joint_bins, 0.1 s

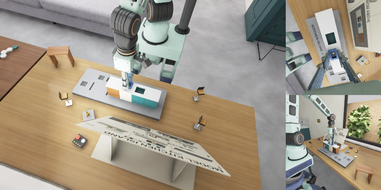R joints -34 9 -42 126 8 48 -102, 385 -32 136, 0 0 -100, 100 -1 0, 31. Torso joints 340. Base. Camera 760 115 679, -52 -10 -85, -29 96 6

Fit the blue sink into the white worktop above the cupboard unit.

128 128 128 128 128 128 128 49 128 128 128 128
